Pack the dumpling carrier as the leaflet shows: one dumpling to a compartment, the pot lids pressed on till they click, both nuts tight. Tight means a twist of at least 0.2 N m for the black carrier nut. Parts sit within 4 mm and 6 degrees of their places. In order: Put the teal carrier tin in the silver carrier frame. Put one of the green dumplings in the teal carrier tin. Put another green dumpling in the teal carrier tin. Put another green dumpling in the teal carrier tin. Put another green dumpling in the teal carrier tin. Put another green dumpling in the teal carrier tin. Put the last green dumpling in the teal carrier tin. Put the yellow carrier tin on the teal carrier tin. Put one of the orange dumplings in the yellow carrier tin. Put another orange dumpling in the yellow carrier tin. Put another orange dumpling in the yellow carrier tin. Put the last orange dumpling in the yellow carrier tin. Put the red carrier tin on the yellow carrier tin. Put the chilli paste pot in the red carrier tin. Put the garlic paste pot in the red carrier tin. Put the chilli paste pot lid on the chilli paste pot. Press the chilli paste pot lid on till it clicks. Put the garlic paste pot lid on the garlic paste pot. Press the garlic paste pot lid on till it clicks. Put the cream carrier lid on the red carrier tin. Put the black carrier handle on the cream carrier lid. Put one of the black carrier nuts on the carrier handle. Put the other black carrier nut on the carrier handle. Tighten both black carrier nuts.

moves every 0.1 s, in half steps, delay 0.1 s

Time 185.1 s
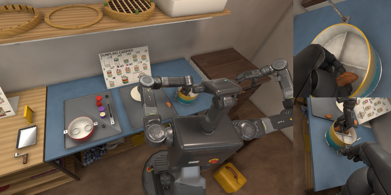C551 R677680424500600500403500525096t515488623i521606624m504606625r487607622l472604602e709663353 L592728442494599489453488413012t516473624i515435626m507456570r490459562l479460557e507666405

Lt500498500i500502499
Lt500499500i500501500
Lt500501500i500499500
Lt500501500i500498500
Lt500502500i500497500
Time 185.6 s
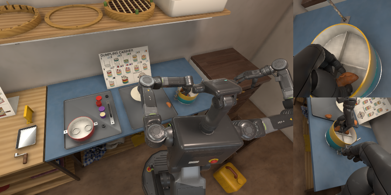C551 R677680424500600500403500525096t515488623i521606624m504606625r487607622l472604602e709663353 L592728441494599489453488413014t515474625i515435626m507457570r490459562l479460557e507666405

Lt500502500i500496500
Lt500503500i500495501
Lt501501500
Li499495501
hold
Li499495500
hold
Li500496500
hold
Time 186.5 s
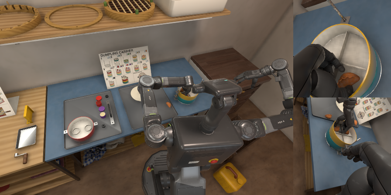C551 R677680424500600500403500525096t515488623i521606624m504606625r487607622l472604602e709663353 L592728441494599489453488413018t516476624i515429626m507457570r490459562l479460557e507666405

Lt499500499
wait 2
Lt500501500i500498500
hold
Li499500500m499500504r500501504l500501503
Lt499502501r500501503
Lm500500502r500500502l500500502
Li500499500m500500501r500500501
Lt500501500
Lt500501500
Lt500502500
hold
L498496498
L498476498i499498500e506482500
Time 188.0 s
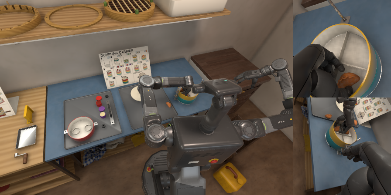C551 R677680424500600500403500525096t515488623i521606624m504606625r487607622l472604602e709663353 L592728442494599489453488413019t515477624i515429625m506457574r490460566l478460560e507666405

L498452498t500502500e502468498
L498424498i500499500e500454496
L498406496i500501500
L498380498t500499500
L494362502500498500500
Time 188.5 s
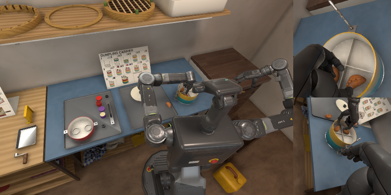C551 R677680424500600500403500525096t515488623i521606624m504606625r487607622l472604602e709662352 L592716441494599489453488413022t515479624i515428625m506457574r490460566l478460560e506658404

L473366516498486494500
L446388530497470488500e469448482
L410450550497452480500
L389510564500440476500
L376558571500432472500
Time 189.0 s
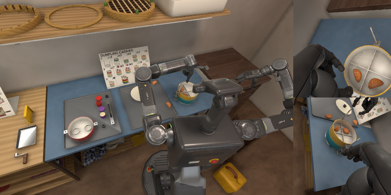C551 R677680424500600500403500525096t515488623i521606624m504606625r487607622l472604602e709662352 L584688447504599488468490406020t515478624i515428625m506457574r490460566l478460560e499646400

L381568569504432472500
L383570566508434475500e429546479
L383570564510434475500
L381570565514434477500
L385568564516434477500
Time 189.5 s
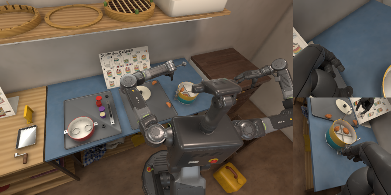C551 R677680424500600500403500525096t515488623i521606624m504606625r487607622l472604602e709663352 L555704465530595502523495403020t515478624i515428625m506457574r490460566l478460560e480658395

L385570564520434479500
L396570557519438483500e481550489
L425570541515454489500e494544496
L460566521508474495500e504538500
L485542507
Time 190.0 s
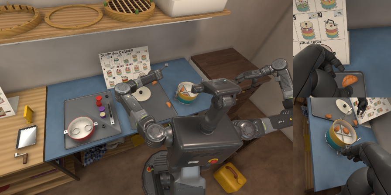C551 R677680424500600500403500525096t515488623i521606624m504606625r487607622l472604602e709663352 L530722480536588532567500426020t515478624i515428625m506457574r490460566l478460560e472671392

hold
L498498498
hold
hold
L501524518t500502500i500499500
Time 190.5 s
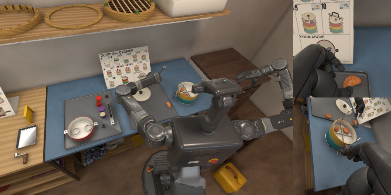C551 R677680424500600500403500525096t515488623i521606624m504606625r487607622l472604602e709663352 L528727482535587535570500429020t515478624i515428625m506457574r490460566l478460560e473675392

L504548534
L505566534t500501500
L503562520e525530510
L504546504
L504524494502500498500
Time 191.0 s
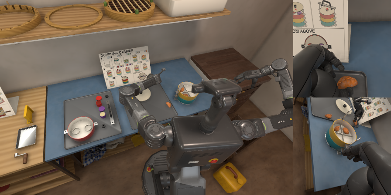C551 R677680424500600500403500525096t515488623i521606624m504606625r487607622l472604602e709663352 L529738487535587534570500429022t515479624i515427625m506457574r490460566l478460560e478681394

L505510490
L503508492
hold
L500502498
hold
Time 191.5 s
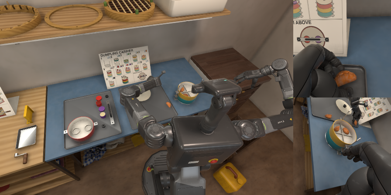C551 R677680424500600500403500525096t515488623i521606624m504606625r487607622l472604602e709663352 L530743487536587535570500429022t515479624i515427625m506457574r490460566l478460560e479683394

hold
hold
Lt500495500i500505500
hold
Lt500495500i500505500
Lt500496500i500505500
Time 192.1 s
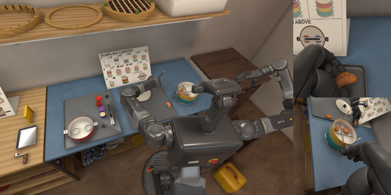C551 R677680424500600500403500525096t515488623i521606624m504606625r487607622l472604602e709663352 L530743487536587535570500429016t515475624i515431625m506457574r490460566l478460560e479683394

Lt500496500i500505500
Lt500501500i500501500
Lt500498499i500503499m500500499r500500499l501500499
Lm500500498r500500498l501500498
Lt500495499i500504499r500500497
Lm500500498l500500498
Lr500499498
Lt500497500
Lm500500499
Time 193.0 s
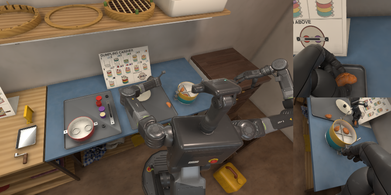C551 R677680424500600500403500525096t515488623i521606624m504606625r487607622l472604602e709663352 L530743487536587535570500429012t515473624i515434625m506457571r490459563l479460557e479683394

L498494498
L498478498
L502454496
L521428487498498500500e502462506
L548410473498494500500e513452513
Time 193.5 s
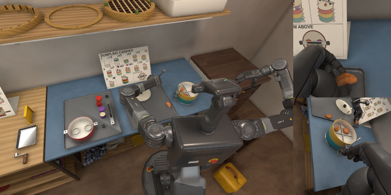C551 R677680424500600500403500525096t515488623i521606624m504606625r487607622l472604602e709663352 L531738486536587535570500429012t515473625i515435625m506457570r490459562l479460557e478681394

L581406456496490500500e532452522
L603416441494488500500e550458528
L615420434492488499500e566460531
L617420434492488499500e582458532
L619422435492486499500e590458529
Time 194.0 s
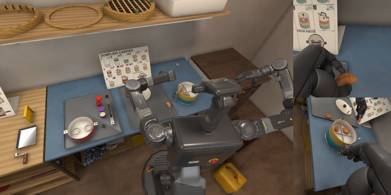C551 R677680424500600500403500525096t515488623i521606624m504606625r487607622l472604602e709663352 L553717475533588535576497435012t515473625i515435625m506457570r490459562l479460557e487671399

L619420435492486499500e602456526
L619420433492486497500e609456520
L617420432492488497500e613456512
L617422432492488497500e620438501
L615426434492488499500e623414485
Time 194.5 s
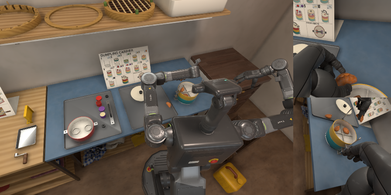C551 R677680424500600500403500525096t515488623i521606624m504606625r487607622l472604602e709663352 L582698459530590532583492445012t515473625i515435625m506457570r490459562l479460557e511660405

L617454434494486498500e626432477
L607498438494486498500e618482479
L575562457e581530490
L534608480e540570505
L504618496
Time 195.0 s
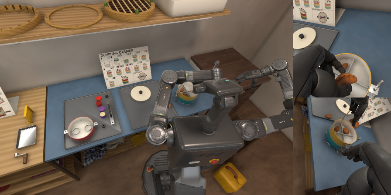C551 R677680424500600500403500525096t515488623i521606624m504606625r487607622l472604602e709662352 L606698446528591531588489453012t515473625i515435625m506457570r490459562l479460557e538651401

L498596498
L498546498500500498500
L498518496
hold
L498498498
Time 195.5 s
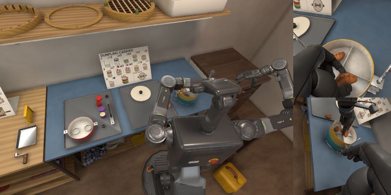C551 R677680424500600500403500525096t515488623i521606624m504606625r487607622l472604602e709663353 L606714446529591531588488453012t515473625i515435625m506457570r490459562l479460557e538663403

hold
L498508498
L496526498e504532500
L496546498e504548498
L496554498e504554498
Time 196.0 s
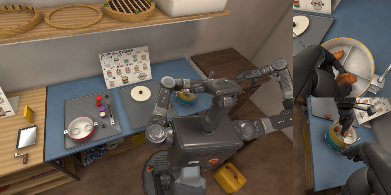C551 R677680424500600500403500525096t515488623i521606624m504606625r487607622l472604602e709663353 L606718445529591531588488453012t515473625i515435625m506457570r490459562l479460557e538665403

L496550498e504546496
L496540498e504542498
L498522500e504526496
hold
L498500498
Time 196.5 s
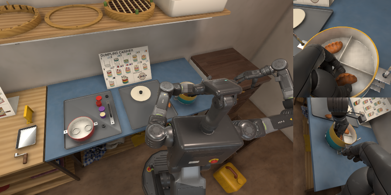C551 R677680424500600500403500525096t515488623i521606624m504606625r487607622l472604602e709663353 L606728446529591531588488453012t515473625i515435625m506457570r490459562l479460557e538676403

hold
hold
hold
Li500501500
Lt500499500
Lt500501500i500499500
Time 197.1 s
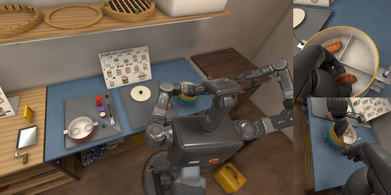C551 R677680424500600500403500525096t515488623i521606624m504606625r487607622l472604602e709662352 L606728446529591531588488453012t515473625i515434625m506457570r490459562l479460557e538676403

Lt500502500i500498500
Lt500503500i500497500
Lt500503500i500497500
Li500497500
Lt500502500
Lt500502500
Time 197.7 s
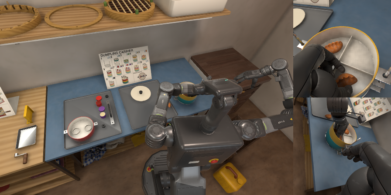C551 R677680424500600500403500525096t515488623i521606624m504606625r487607622l472604602e709662352 L606728446529591531588488453017t515476625i515431625m506457570r490459562l479460557e538676403

Li499498500
Lt500502500
Lt500502500
hold
Lt501503500
Li500499500
hold
Ri499500500m500490500r500497501
Ri497500500m500466493r500476499l501488505 Lt500502500
Ri495500500m501445471r501442481l504457504
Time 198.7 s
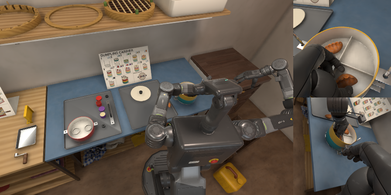C551 R677680424500600500403500525096t515488623i521606624m504604625r487606622l472604602e709662352 L606728446529591531588488453019t515477624i515430625m506457570r490459562l479460557e538676403

Ri495500500m502452457r502441455l507438480
Rm502474462r503463450l505451456 Lt499502500
Rr501490469l503479458
Rm500498493r501499490l500499477
Rm500500495r500500498l501500495 Lt499503501
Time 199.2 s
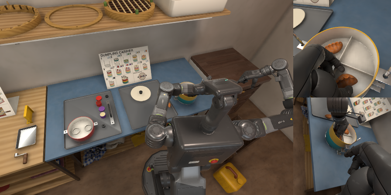C551 R677680424500600500403500525072t515488623i515605624m506544579r490539572l478538568e709662352 L606728446529591531588488453018t515477624i515430625m506457570r490459562l479460557e538676403

Rr500501495l501501497
hold
Rr500500498
Rr500500499l500500499 Lt499501500
hold
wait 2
